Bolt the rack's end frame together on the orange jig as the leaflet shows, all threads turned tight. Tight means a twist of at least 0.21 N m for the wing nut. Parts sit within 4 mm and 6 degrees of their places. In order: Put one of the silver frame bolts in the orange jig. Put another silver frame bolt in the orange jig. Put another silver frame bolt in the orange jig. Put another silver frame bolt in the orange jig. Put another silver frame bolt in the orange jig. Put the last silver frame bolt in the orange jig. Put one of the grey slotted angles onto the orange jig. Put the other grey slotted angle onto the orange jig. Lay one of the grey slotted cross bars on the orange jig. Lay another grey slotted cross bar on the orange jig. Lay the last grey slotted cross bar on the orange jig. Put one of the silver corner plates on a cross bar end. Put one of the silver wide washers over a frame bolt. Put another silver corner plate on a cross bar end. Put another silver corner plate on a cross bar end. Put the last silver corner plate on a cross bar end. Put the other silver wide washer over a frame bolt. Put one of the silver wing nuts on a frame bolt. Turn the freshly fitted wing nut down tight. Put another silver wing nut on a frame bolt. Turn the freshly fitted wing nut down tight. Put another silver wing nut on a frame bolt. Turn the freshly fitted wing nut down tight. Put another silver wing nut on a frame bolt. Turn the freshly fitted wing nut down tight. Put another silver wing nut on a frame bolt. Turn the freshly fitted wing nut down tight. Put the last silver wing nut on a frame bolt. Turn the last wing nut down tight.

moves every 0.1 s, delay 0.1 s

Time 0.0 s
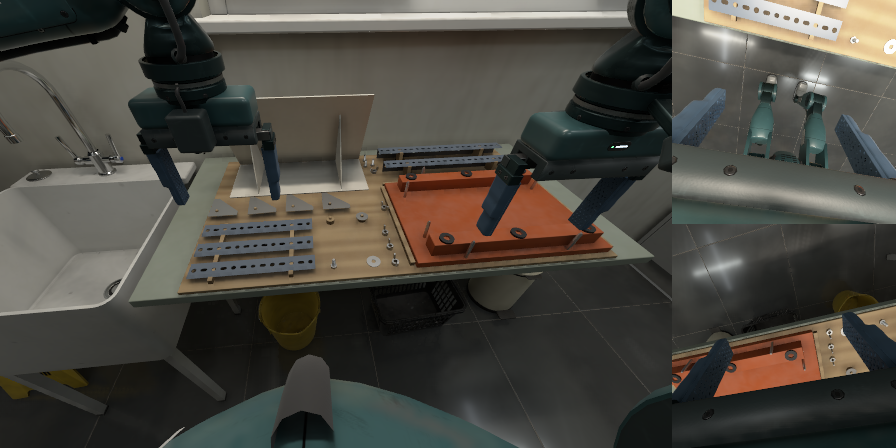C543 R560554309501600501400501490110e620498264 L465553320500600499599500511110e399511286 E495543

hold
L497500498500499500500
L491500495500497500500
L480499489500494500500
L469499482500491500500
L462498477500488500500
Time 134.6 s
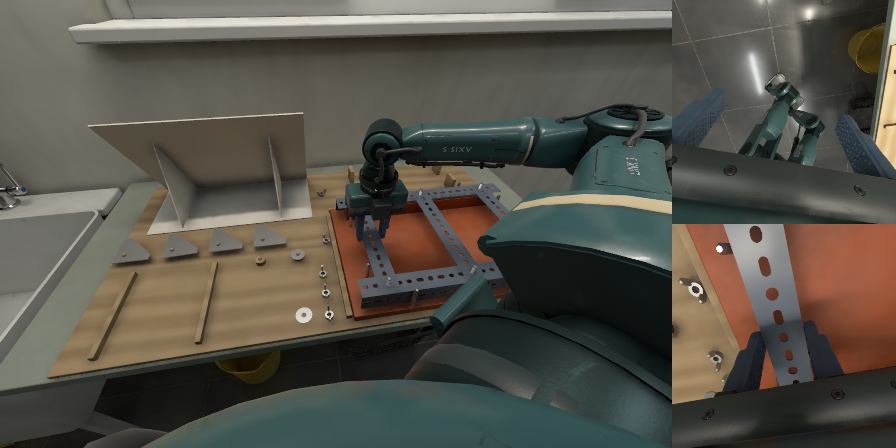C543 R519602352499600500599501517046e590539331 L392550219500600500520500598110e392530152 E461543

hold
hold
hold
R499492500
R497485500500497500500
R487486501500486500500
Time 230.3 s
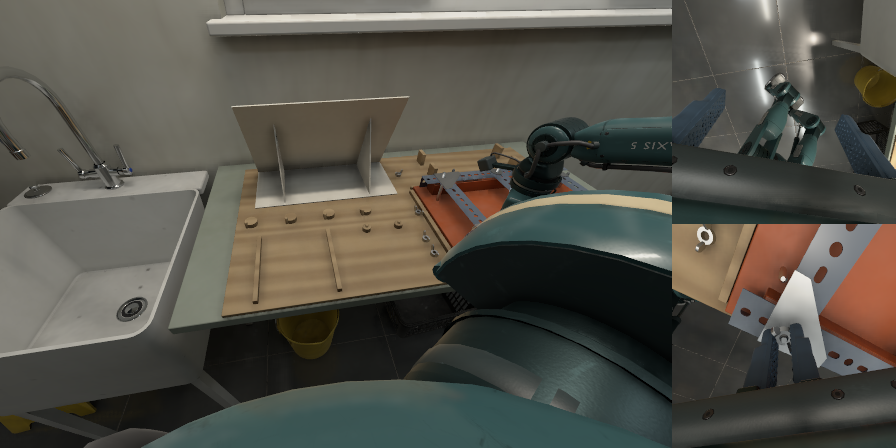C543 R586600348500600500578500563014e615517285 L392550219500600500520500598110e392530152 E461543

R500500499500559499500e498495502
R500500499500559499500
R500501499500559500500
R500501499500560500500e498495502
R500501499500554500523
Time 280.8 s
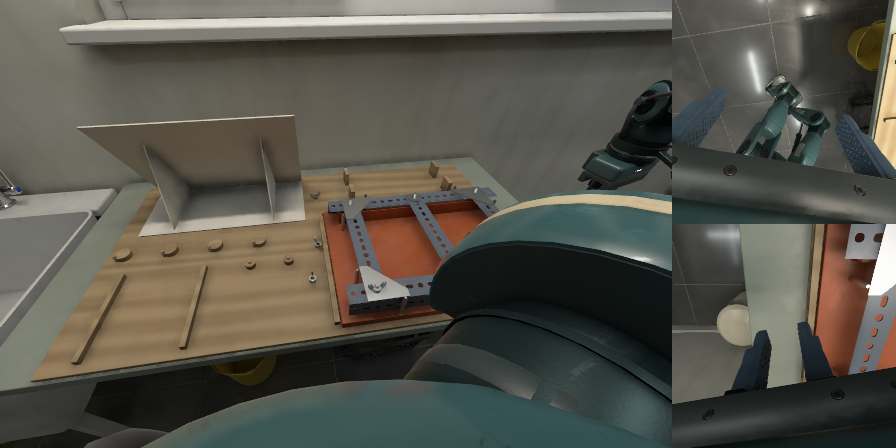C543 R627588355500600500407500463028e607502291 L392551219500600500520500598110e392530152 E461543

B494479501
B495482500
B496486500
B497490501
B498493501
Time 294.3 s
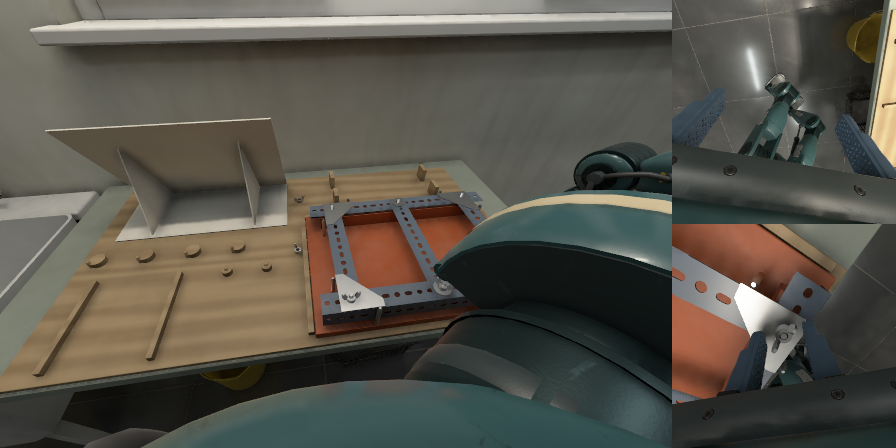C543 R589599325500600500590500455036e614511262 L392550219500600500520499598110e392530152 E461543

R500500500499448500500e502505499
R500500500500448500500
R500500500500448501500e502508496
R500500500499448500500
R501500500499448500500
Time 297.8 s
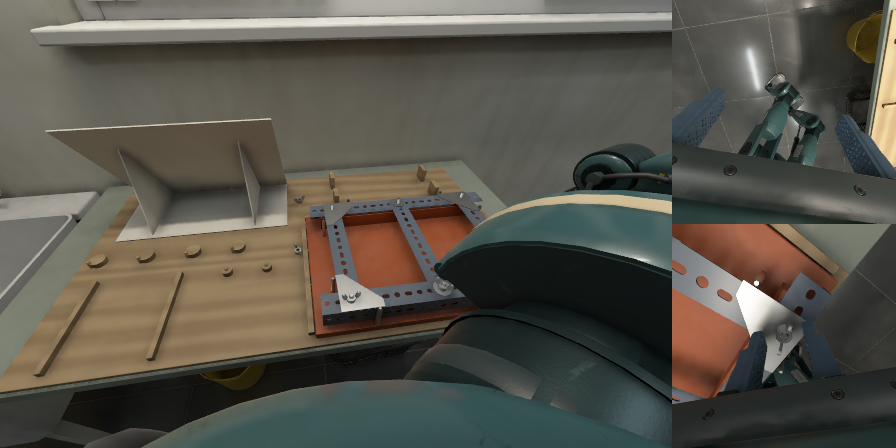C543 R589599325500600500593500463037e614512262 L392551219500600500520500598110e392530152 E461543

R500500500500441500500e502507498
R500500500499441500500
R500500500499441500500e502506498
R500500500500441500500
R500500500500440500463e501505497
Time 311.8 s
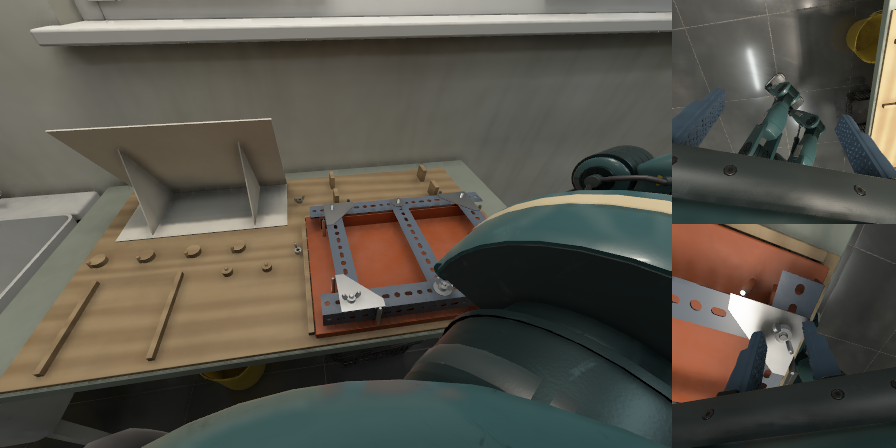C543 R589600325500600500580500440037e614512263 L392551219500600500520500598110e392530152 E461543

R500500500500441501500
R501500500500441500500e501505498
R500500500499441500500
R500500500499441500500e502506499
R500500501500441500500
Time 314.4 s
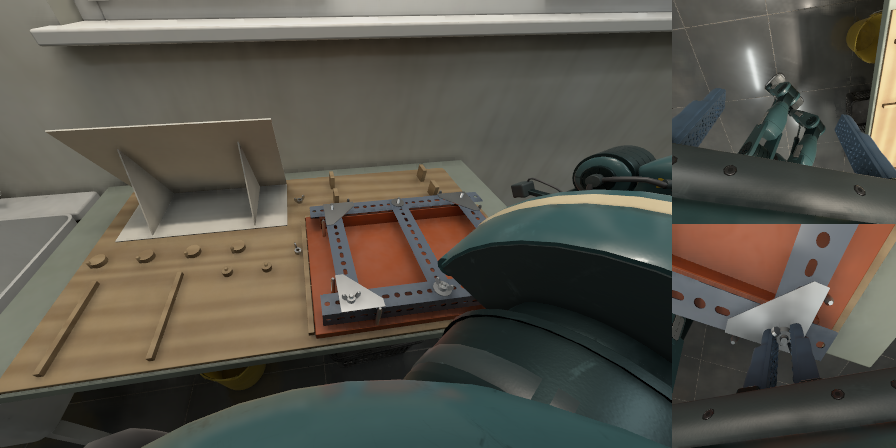C543 R589600325500600500587500550014e615514262 L392550219500600500520500598110e392530152 E461543

R500500499500560500500
R500500499500560500500
R499500498500559500500e499496501
R499500498500559500500
R499500499500554500523
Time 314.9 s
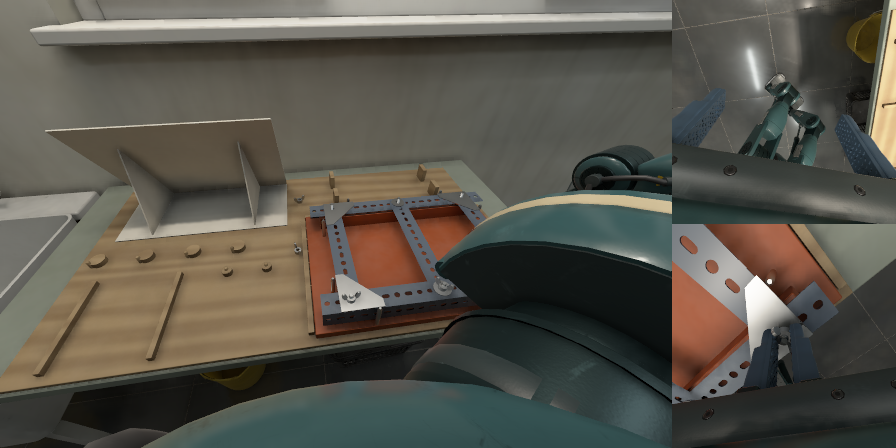C543 R589600325500600501582500443014e614512262 L392550219500600500520500598110e392530152 E461543

R499500499500527500500
R499500499500496500500e501503499
R500500499499468500500e502506498
R500501500499449500500
R500500501499442500500e502505498
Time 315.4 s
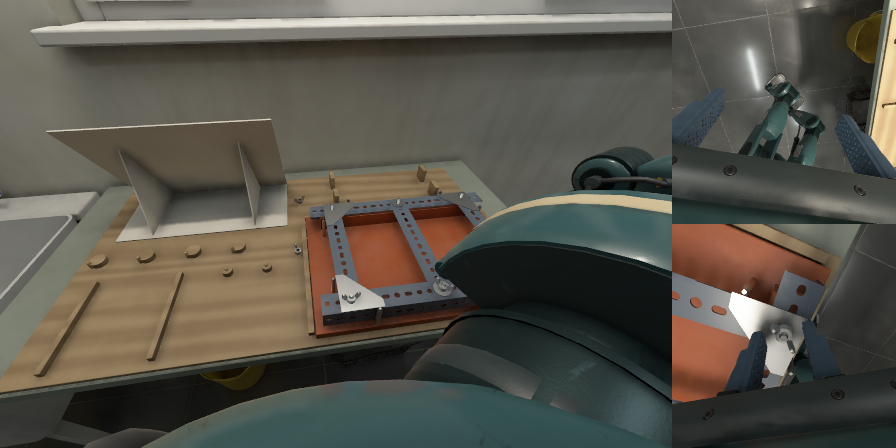C543 R589600325500600500580500441037e614512263 L392551219500600500520500598110e392530152 E461543

R500500500499441500500
R500500500499441501500e502505497
R500500500500441501500
R500500500500441500500e502505496
R500500500500441500500
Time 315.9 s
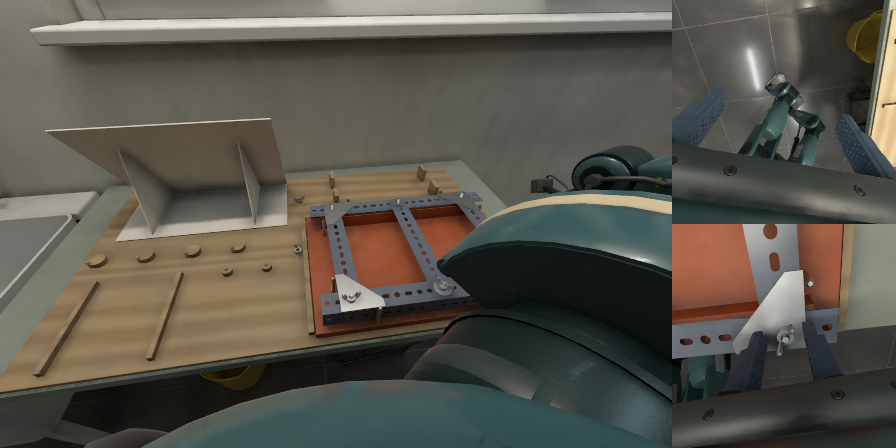C543 R589600325500600500589500546037e615515261 L392550219500600500520500598110e392530152 E461543

R500500500499441500500e502505498
R501500500499440500500
R500500500500441500500
R500500500500441500463e500504500
R500500500499441500500
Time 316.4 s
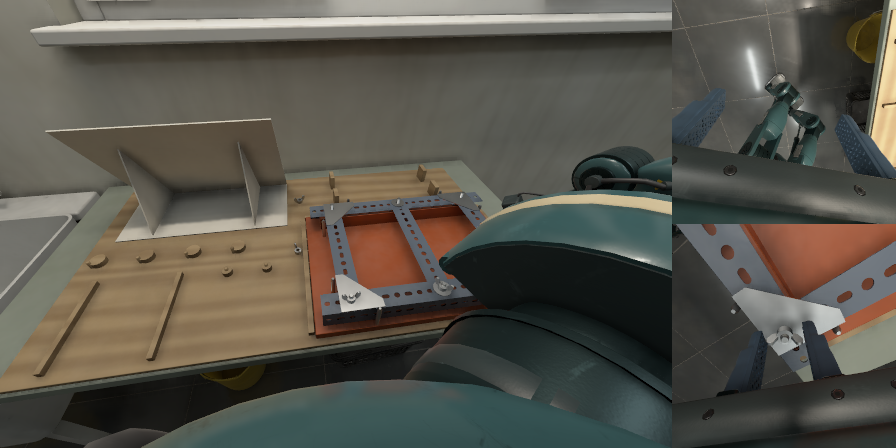C543 R589600325500600500497500600035e616517260 L392551219500600500520500598110e392530152 E461543

R500500500499445500500e501505500
R500500500500466500500
R500500500500488500500
R500500500
hold
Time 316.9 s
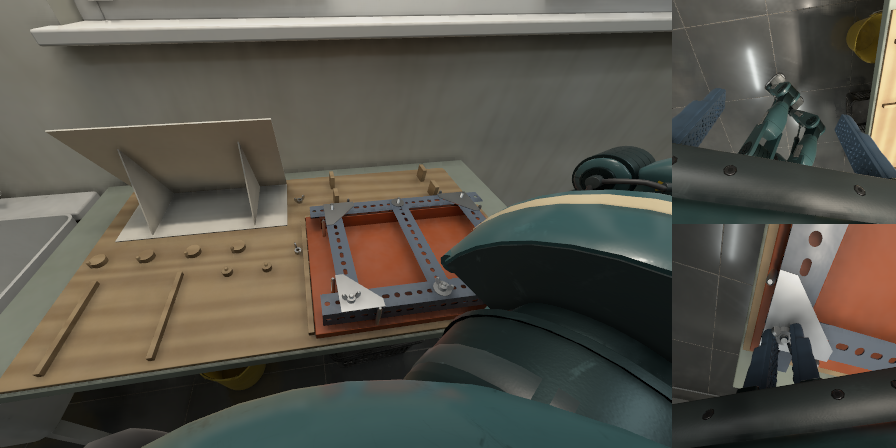C543 R589600325500600500437500578014e616518260 L392551219500600500520500598110e392530152 E461543

R500500500500504500500
R500500500500522500500
R500500500500542500500e500498501
R500500500500552500500
R500500500500554500500e500499501
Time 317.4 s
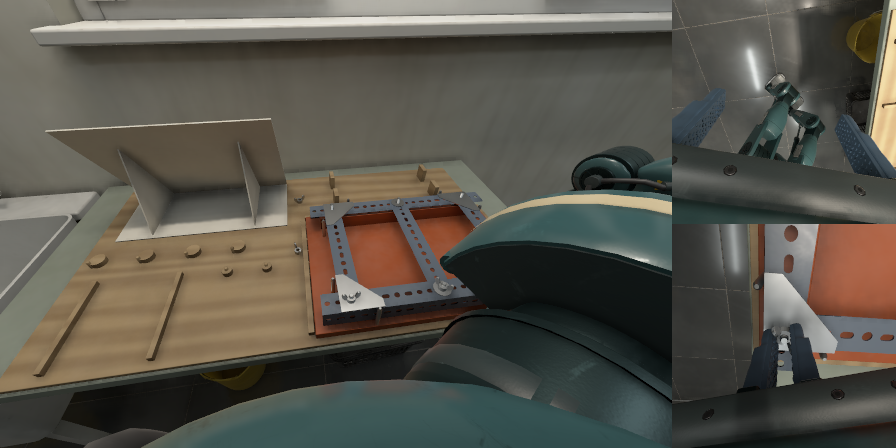C543 R589600325500600500476500597014e616517261 L392551219500600500520500598110e392530152 E461543

R500500499501553500500
R500500499501553500500
R500500499500553500500e499496502
R500500499500554500500
R500500499500554500500e499497502
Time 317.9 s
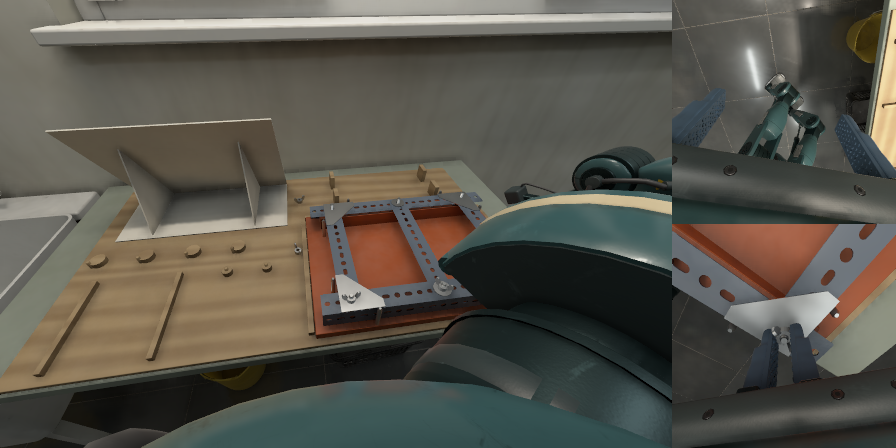C543 R589600325500600500569500572014e615515261 L392551219500600500520500598110e392530152 E461543

R500500499500553500500
R500500499500553500500e499497502
R500500499500553500500
R499500499500554500500
R499500499500554500500e499496502
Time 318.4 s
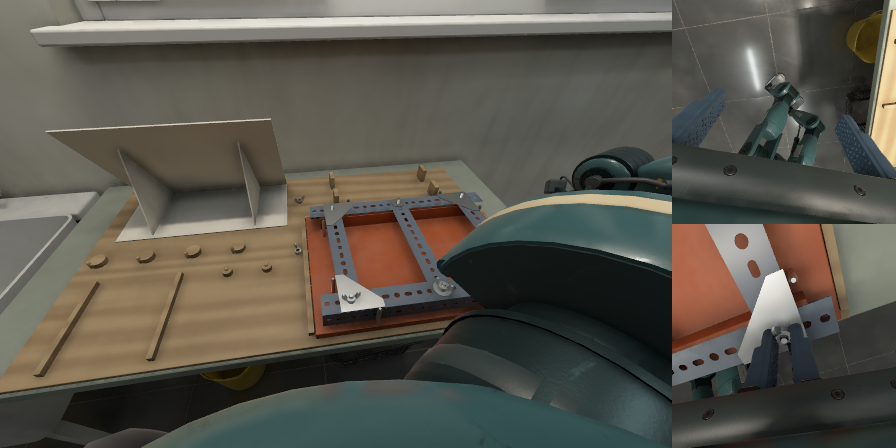C543 R589600325500600500598500480014e615513262 L392551219500600500520500598110e392530152 E461543

R499500499500553500500
R499500499500553500500e499497501
R499501499500554500500
R499501499500554500500
R499501499500553500500e498495503
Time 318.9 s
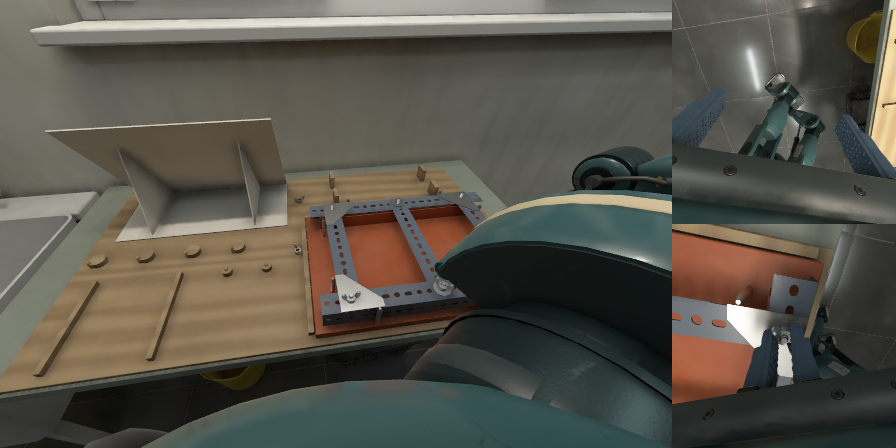C543 R590600325500600500534500406014e614510263 L392551219500600500520500598110e392530152 E461543

R499501499500552500500
R499501499500546500500
R499501499500539500500e499497502
R498501500500532500500
R499501500500525501500
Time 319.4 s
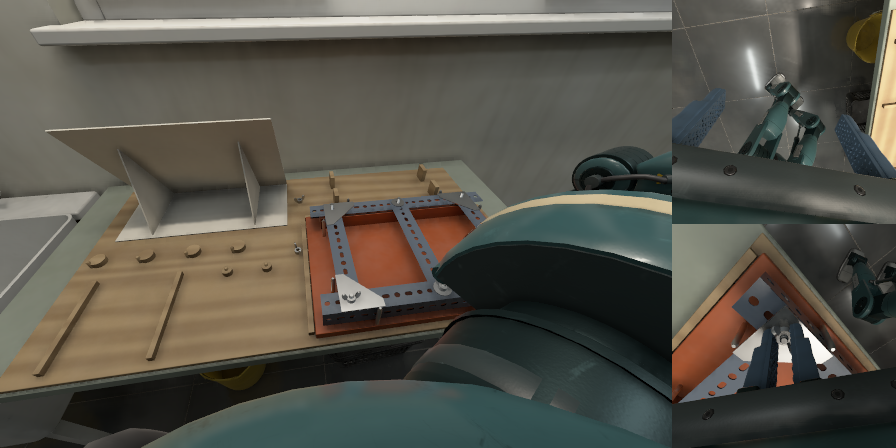C543 R590600325501600500452500412014e613508264 L392550219500600500520500598110e392530152 E461543

R499501500500514501500
hold
hold
R499501500500514500500
R499501500500525500500e500499501
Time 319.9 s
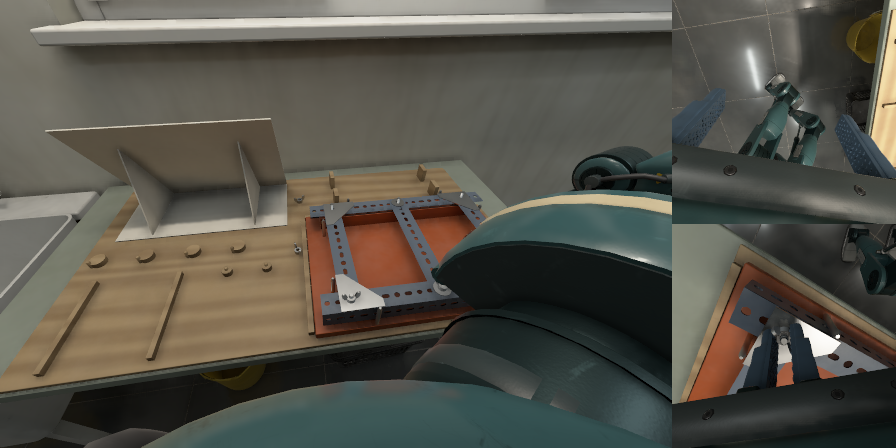C543 R590600325500600500436500423014e612507265 L392550219500600500520500598110e392530152 E461543

R499501500500518500500
R499501500500507500500
hold
hold
R500500500500500500500
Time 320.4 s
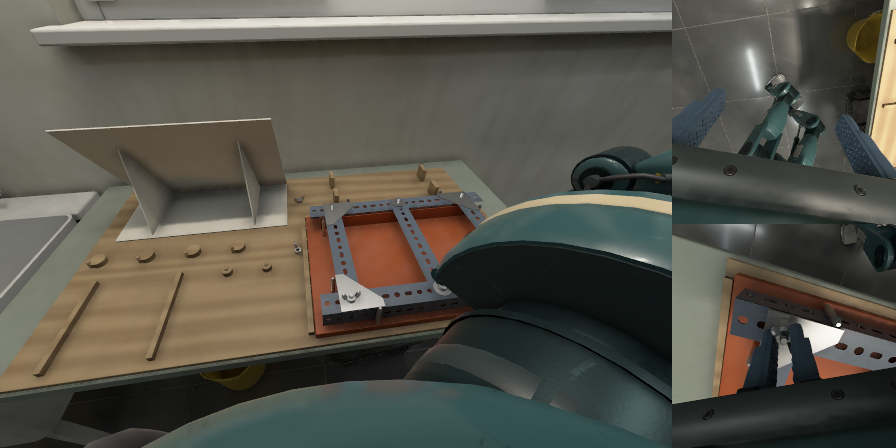C543 R590600325501600500421500439014e612507265 L392550219500600500520500598110e392530152 E461543

hold
hold
hold
R500500500500500500514
hold
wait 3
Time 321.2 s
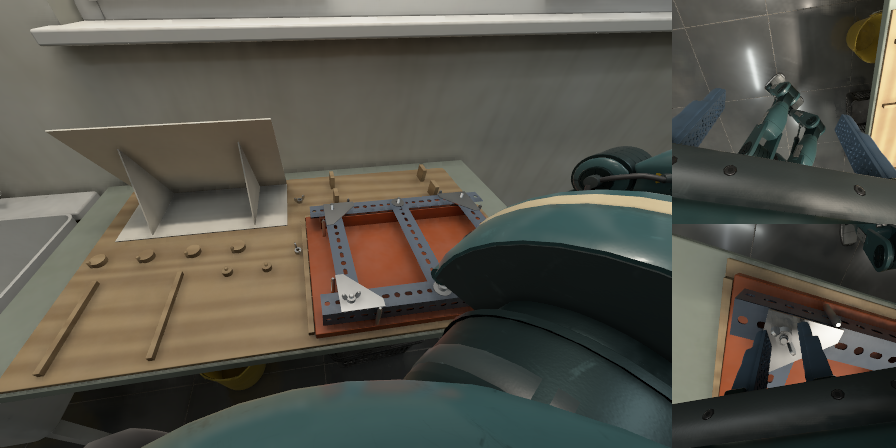C543 R590600325501600500421500439028e612507265 L392550219500600500520500598110e392530152 E461543

hold
R497493500500498500500
R494486501500494501500
R486484503500485501500
R478486506500475500514
R474490507500469500500e503505513
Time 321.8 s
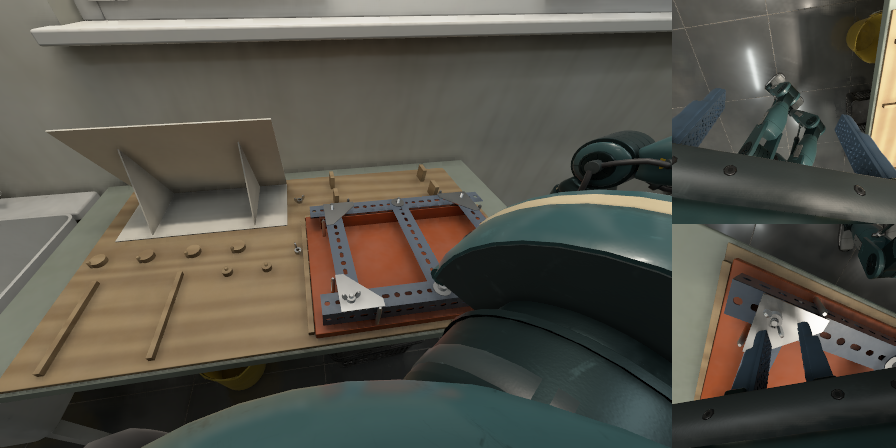C543 R584594326500600500437500423028e612506265 L392550219500600500520500598110e392530152 E461543

R472493507500467500500e505510516
R472496508500467500500
R472498508499467500500
R472499508499467501500
R472500507500467501500
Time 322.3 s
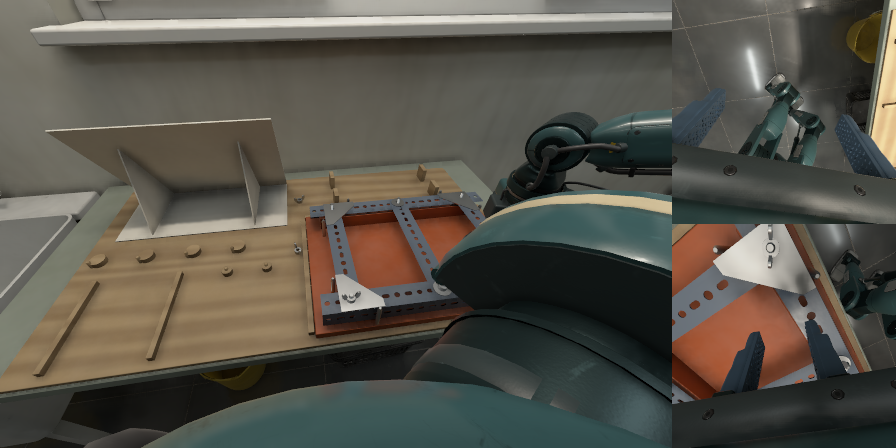C543 R568591330500600500495500400042e614510277 L392550219500600500520500598110e392530152 E461543

R472501507500467501500
R472501507500467500500e501516530
R472501508500467500500
R472501508500467501500
R472501507500467501500
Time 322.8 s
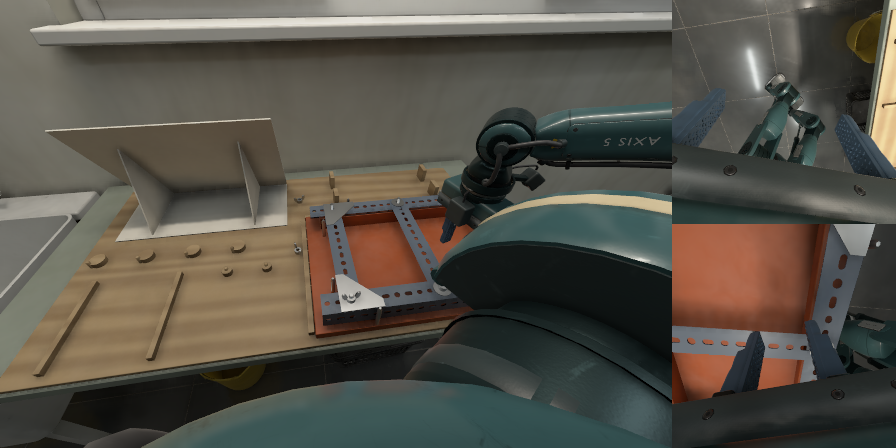C543 R553592334500600500556500417042e613518294 L392550219500600500520500598110e392530152 E461543

R472501507500467500500
R472501507500467500500
R472501508500467501500
R472501507500467501500
R472501507500468500500
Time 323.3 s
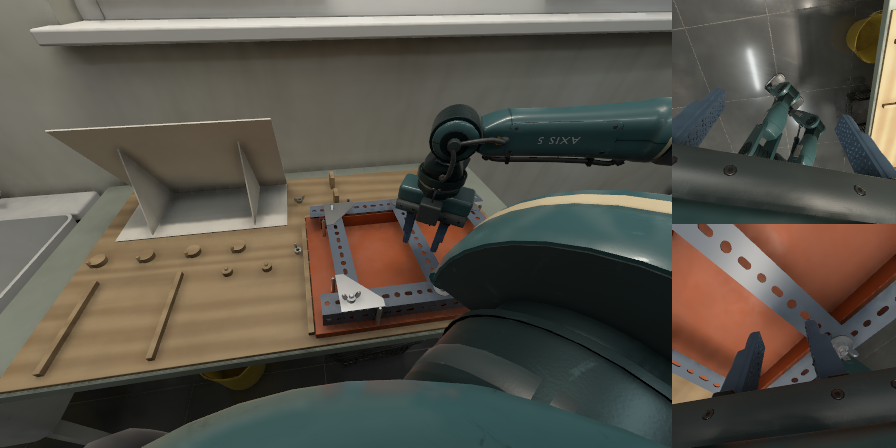C543 R537592338500600500594500467042e607528312 L392550219500600500520500598110e392530152 E461543

R472501507500468500500
R472501508500467500500
R472501508500466501500
R472501507500467501500
R472501507501467501500
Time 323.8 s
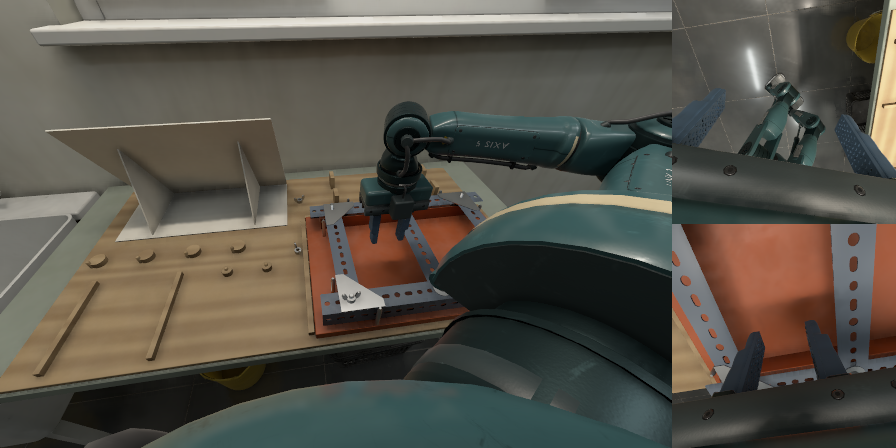C543 R522592342500600499596500529042e595542327 L392550219500600500520500598110e392530152 E461543

R472501507501467500500
R473501508500467500500e474516519
R473501508500467500500
R472501507500467501500
R472501507500467501500
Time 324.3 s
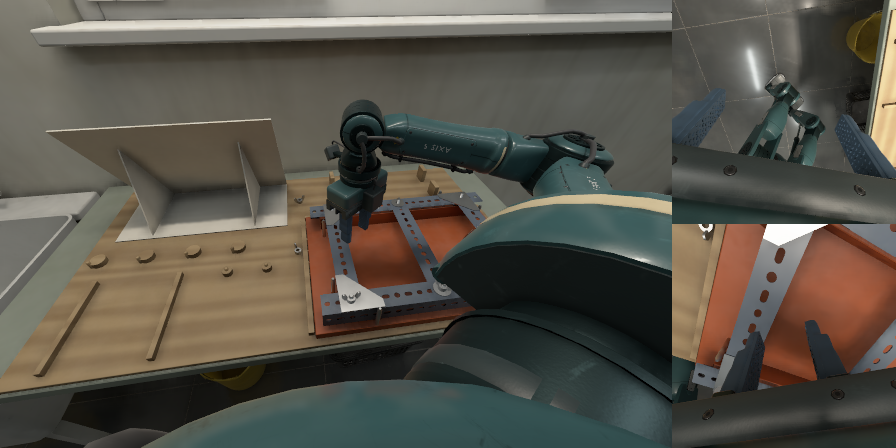C543 R506593346500600500559500580042e579552337 L392551219500600500520500598110e392530152 E461543

R472501508501467500500
R472502507500467500500
R472503507500467500500
R473505507500466501500
R473507507500466501500
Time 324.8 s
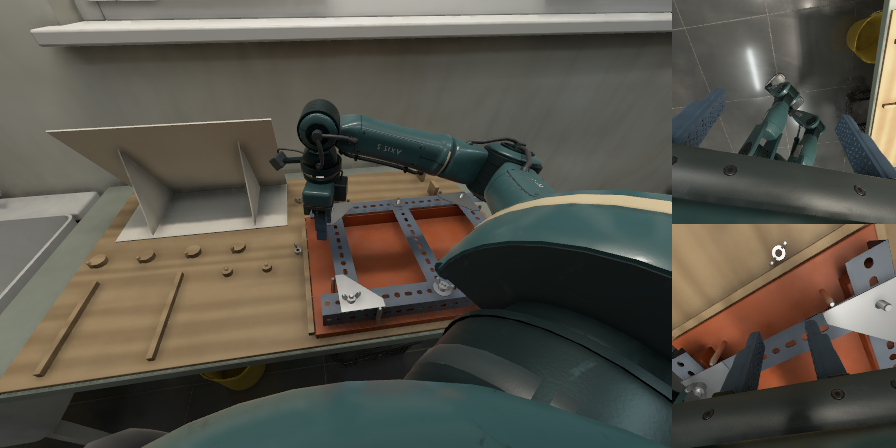C543 R491594350500600500500500600042e563557343 L392551219500600500520500598110e392530152 E461543

R472509507500467501500
R473514507501468500500
R476519507501471501500
R484520504500481501500
R493517501500491500500
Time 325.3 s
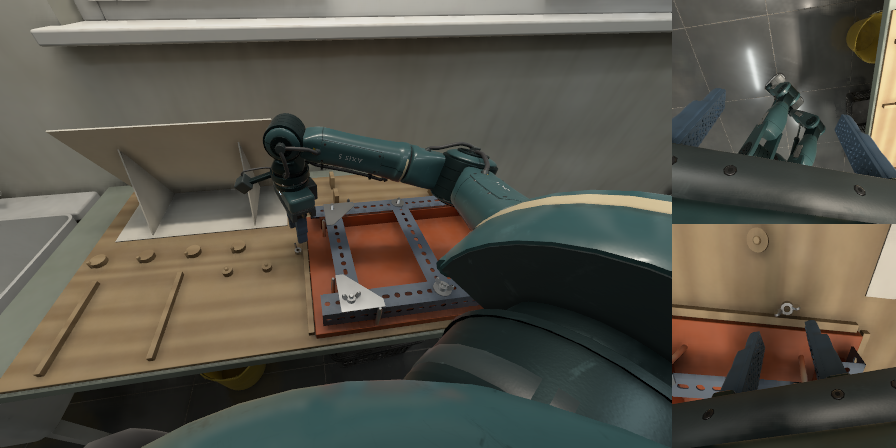C543 R478603353500600500449500586042e551561345 L392551219500600500520500598110e392530152 E461543

R498509500
hold
hold
R500505500
R500509500
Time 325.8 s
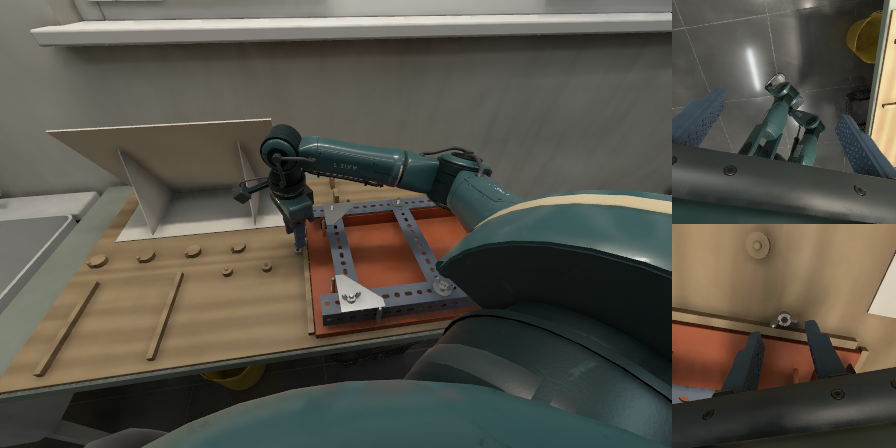C543 R477606353500600500447500585042e551562344 L392551219500600500520500598110e392530152 E461543

R500514500
R500517500
R500514500
R500510500
R500505500
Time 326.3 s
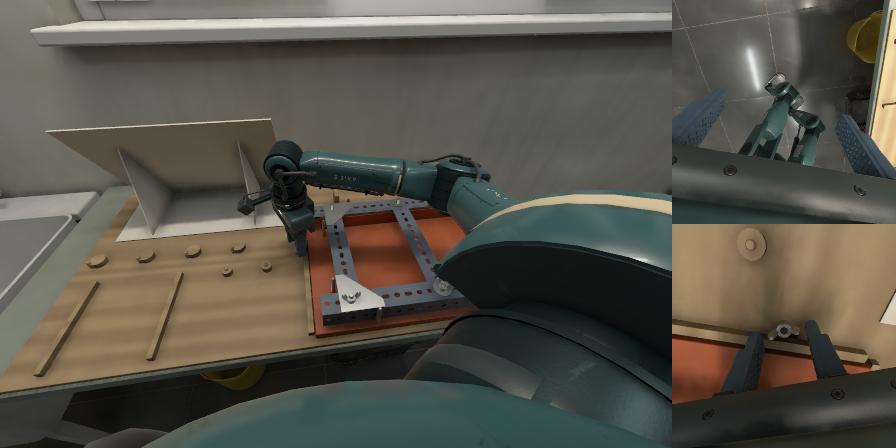C543 R477613353500600500447500585042e551565343 L392551219500600500520500598110e392530152 E461543

hold
hold
R500500500500500500460
R500500500500500500460
R500500500500500500462
hold
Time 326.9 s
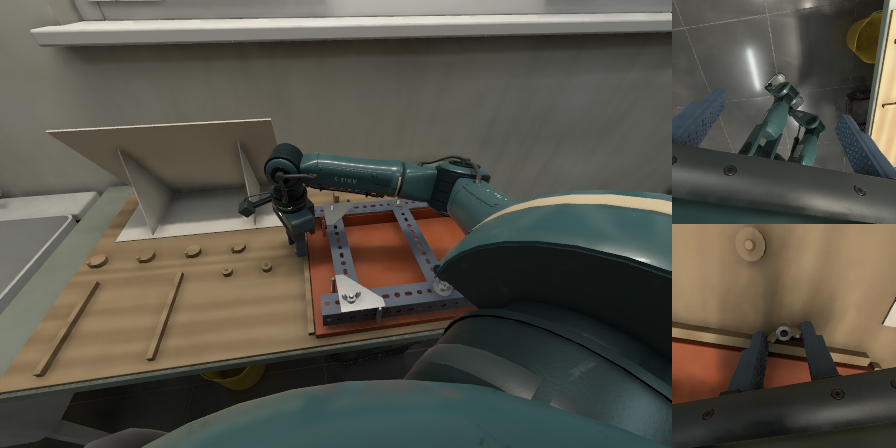C543 R477613353500600500447500585032e551565343 L392551219500600500520500598110e392530152 E461543

hold
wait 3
R500493500
R501485501
R502473503500501500500
R505463506500503500500
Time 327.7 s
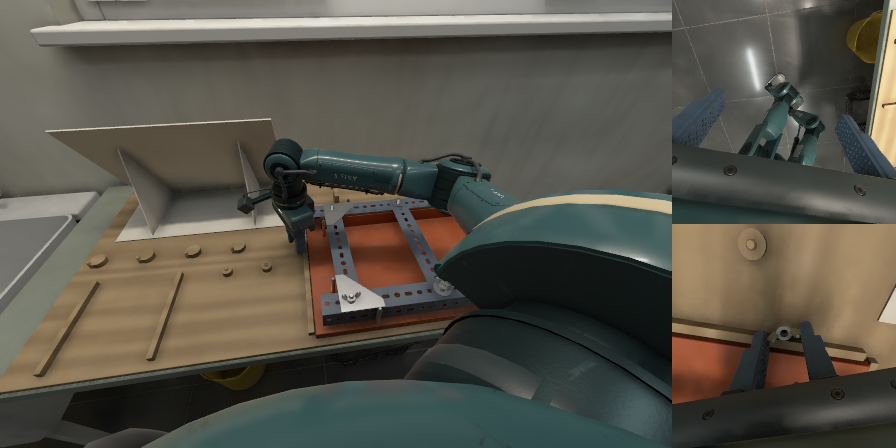C543 R478609353500600500447500585031e551563344 L392551219500600500520500598110e392530152 E461543

R513460514500507500500
R522464522500512500500
R527472527500515500500
R530480530500517500500
R529487530500516499500
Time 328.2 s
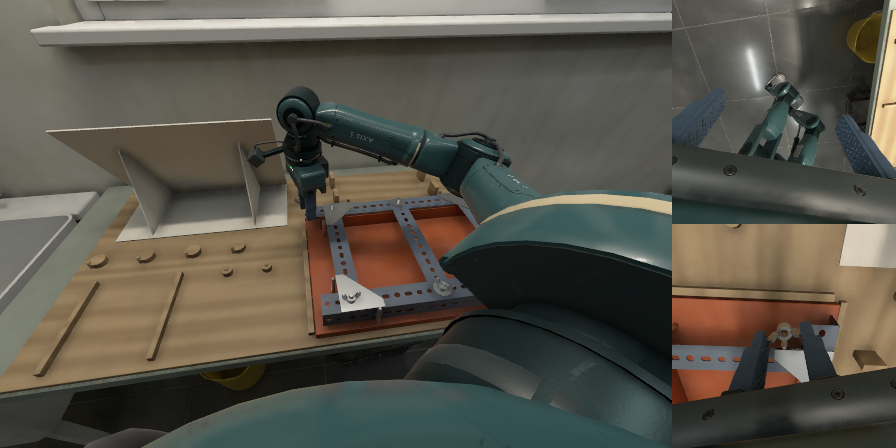C543 R488590364500600500465500594031e559554345 L392551219500600500520500598110e392530152 E461543

R526492527500514499500
R519499519500511500500
R511503511501506500500
R505504505
R501502501500501500500
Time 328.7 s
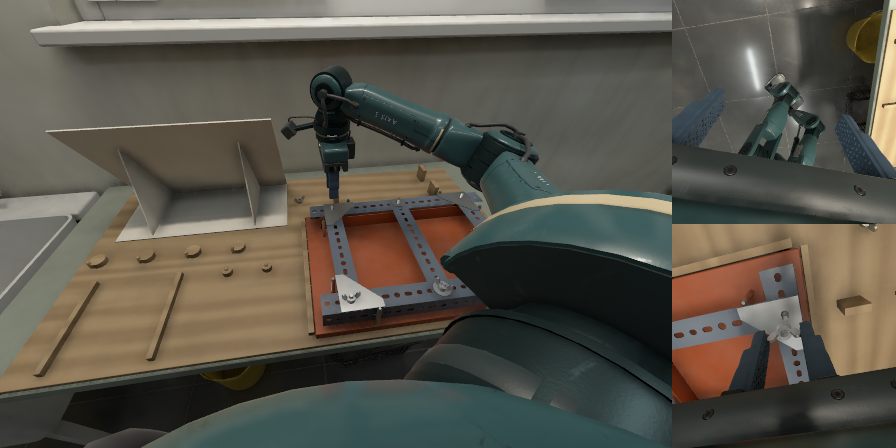C543 R498588375500600500484500599031e564553344 L392551219500600500520499598110e392530152 E461543

hold
R500500500500500500500
R500501500
R498505499
R496510498500499500500
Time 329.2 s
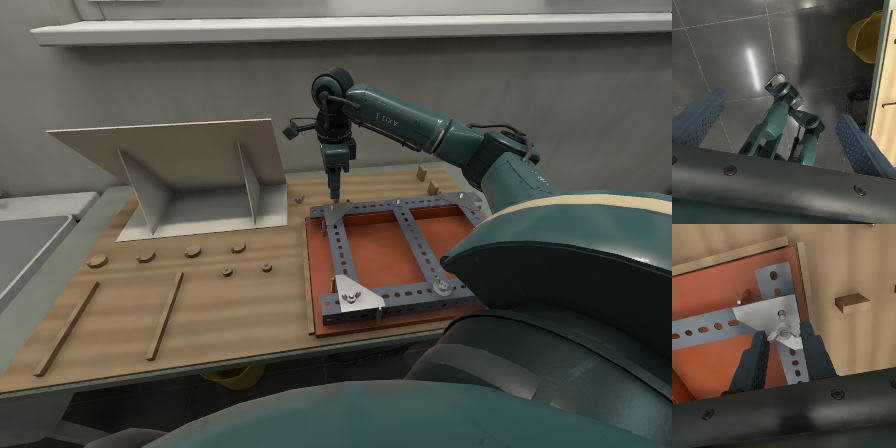C543 R498589375500600500485500599031e564553344 L392551219500600500520500598110e392530152 E461543

R497512499
R498511499
R499508500
R499506500
R500503500
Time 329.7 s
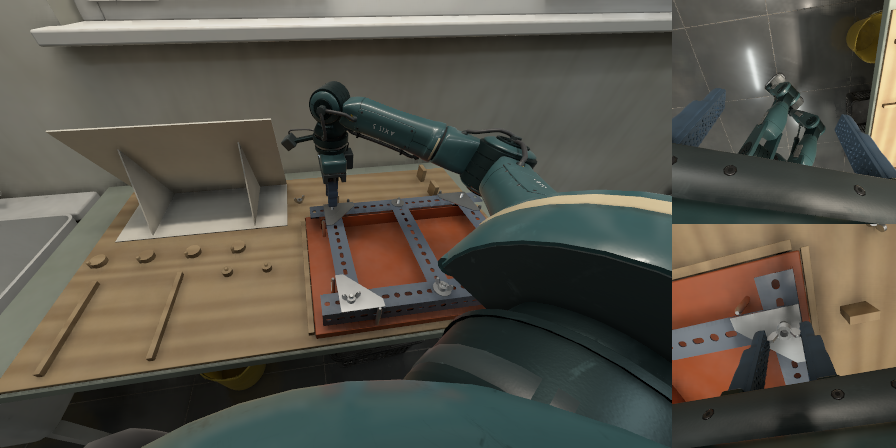C543 R497594374500600500484500599031e564555344 L392551219500600500520500598110e392530152 E461543

hold
hold
hold
R500502500
R500504500
R500504500
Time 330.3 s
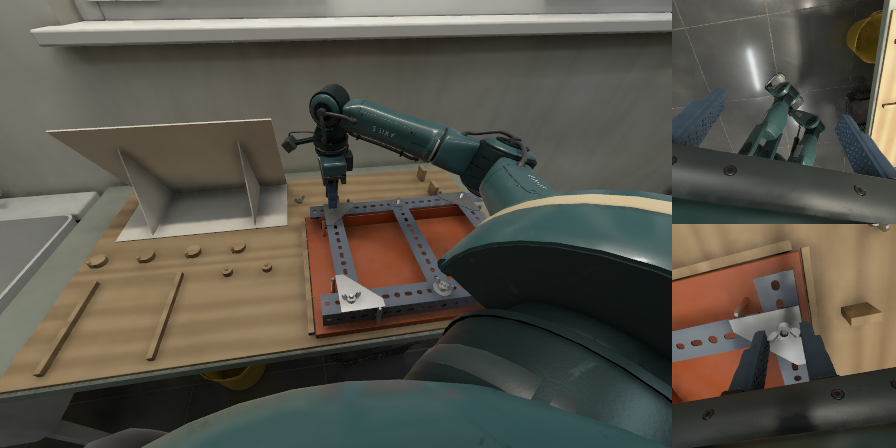C543 R497595374500600500484500599031e564555343 L392551219500600500520500598110e392530152 E461543

R500503500500504500500
R500502500500525500500
R500502500500547500500
R500502500500557500500
R500502500500559499500
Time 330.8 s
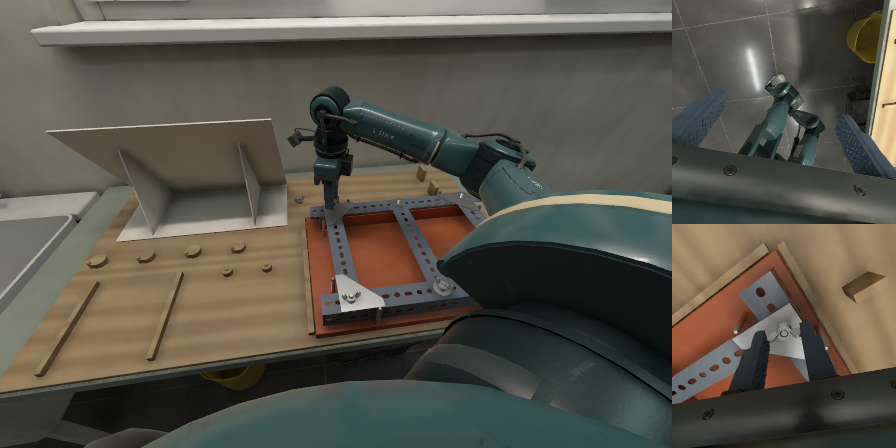C543 R497596374500600500541500591031e564556343 L392551219500600500520499598110e392530152 E461543

R500502499499560499500
R500502499499560500500
R500502499500560500500
R500502499500560499500
R500502499499560500500
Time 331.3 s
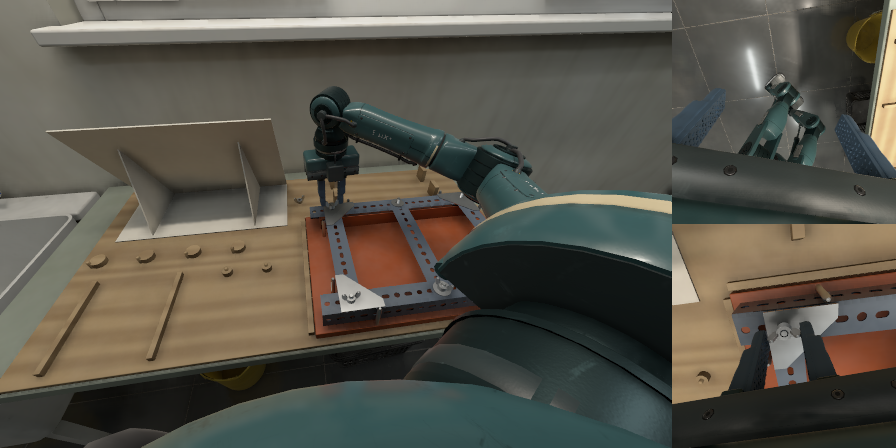C543 R497596374500600501600500503031e563558343 L392551219500600500520500598110e392530152 E461543

R499502499499560500500
R499502499499560500500e499502500
R499502499499554500510
R499503499499527500508
R500504499500497500500
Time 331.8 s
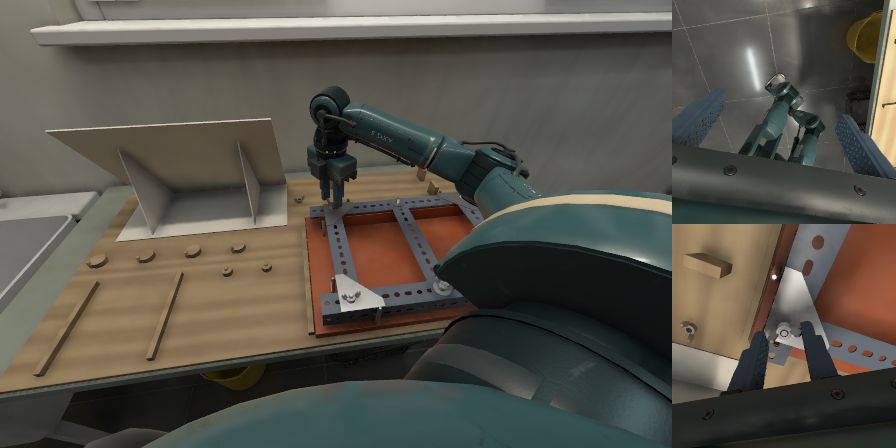C543 R497596374500600500563500422039e563560343 L392551219500600500520500598110e392530152 E461543

R500502500500472500500
R500501500500456500500
R500501500500450501500
R500502500500449501500
R500502500500449500500
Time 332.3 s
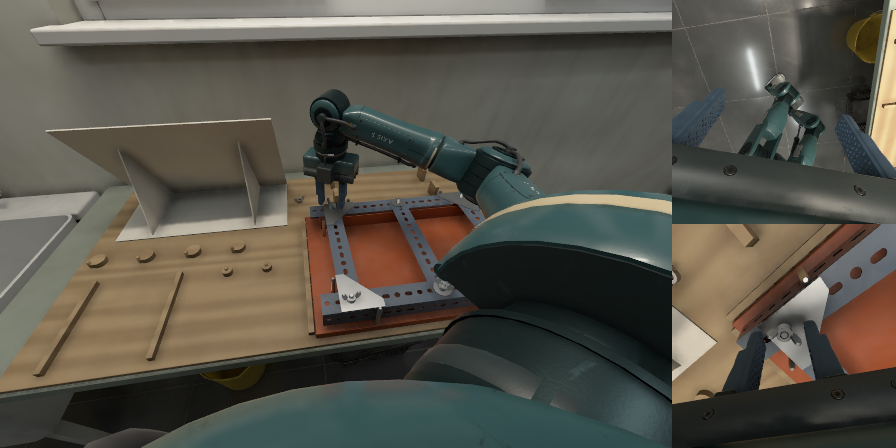C543 R497597374500600500599500488039e563558343 L392550219500600500520500598110e392530152 E461543

R500501500500448500460
R500501500500448500500
R500502500500452500500
R500501500500471500500
R500501500500490500500
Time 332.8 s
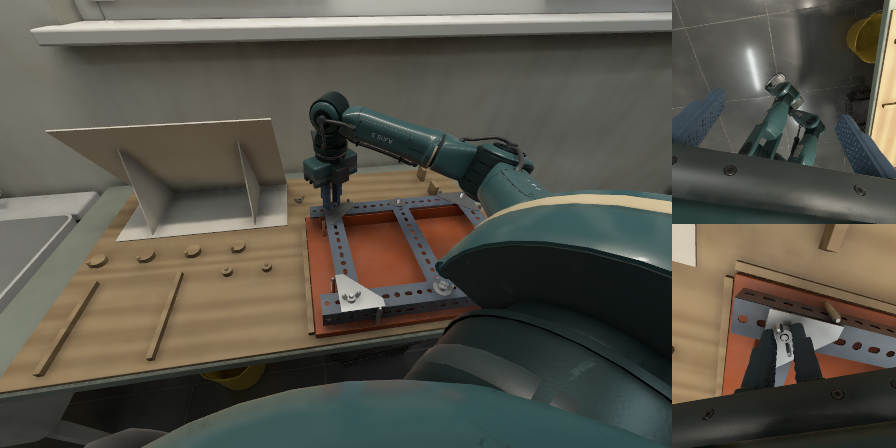C543 R497598374500600500576500566015e564557343 L392550219500600500520500598110e392530152 E461543

hold
hold
R500500500500525500500
R500501500500550500500
R500501500500558500500
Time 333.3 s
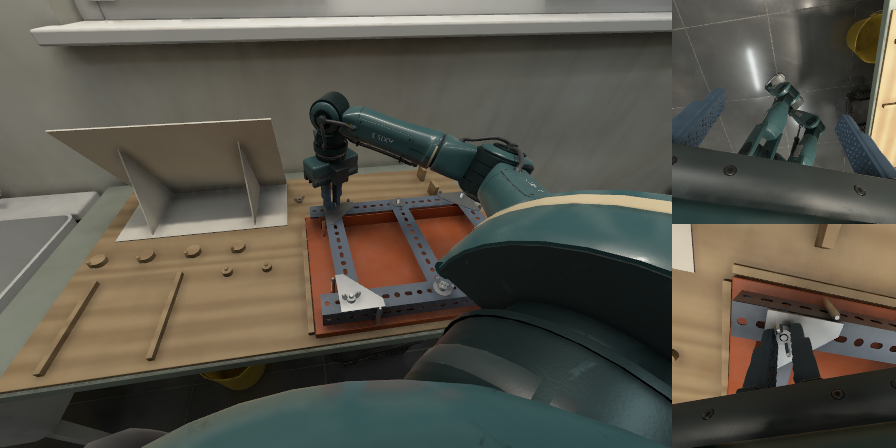C543 R497598374500600500594500535014e564558343 L392551219500600500520500598110e392530152 E461543

R500501500500559500500
R500501500500559500500
R500501500500554500522
R500501500500528499500
R500500500500496499500
